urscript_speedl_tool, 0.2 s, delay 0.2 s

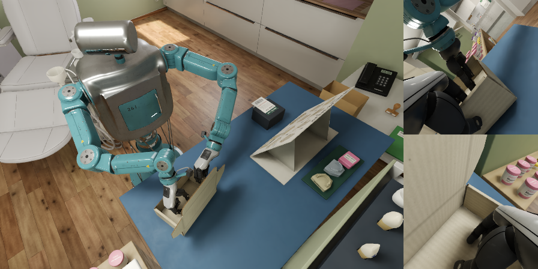R -122 874 358, 43 90 9, -46 30 -83, 20, tips 15 22 124, 15 71 125, 6 43 75. L -48 859 461, -5 93 -36, 57 32 75, 2, tips 15 -38 122, 16 -63 124, 6 -45 63. Base. Camera 898, -5 77 63, 100 6 0

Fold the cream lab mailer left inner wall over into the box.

speedl(in_tool([0.004, -0.003, -0.004, 0.00, 0.00, 0.00]), a=5) # right
rq_move(179) # right
set_thumb([0.000, 0.000, 0.000]) # right
set_index([0.000, 0.000, 0.000]) # right
set_middle([0.000, 0.000, 0.000]) # right
speedl(in_tool([0.001, 0.005, -0.001, 0.29, 0.00, -0.03]), a=5) # left
rq_move(255) # left
set_thumb([0.000, 0.000, 0.000]) # left
set_index([0.000, 0.000, 0.000]) # left
set_middle([0.000, 0.000, 0.000]) # left
set_base([0.000, 0.000, 0.00])
